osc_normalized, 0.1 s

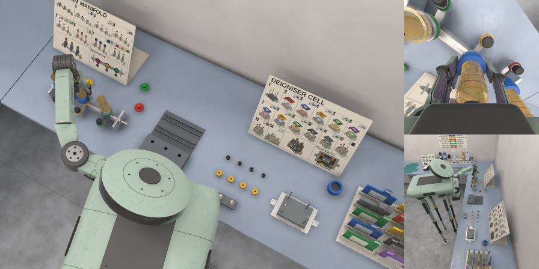R 590 503 109, 0 0 -100, -40 92 0, 55. Base. Camera -153 -246 1771, 38 12 -92, 25 -97 -2

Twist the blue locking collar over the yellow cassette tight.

[0.000, 0.000, 0.000, 0.000, 0.000, -0.296, 0.21, 0.000, 0.000, 0.000]
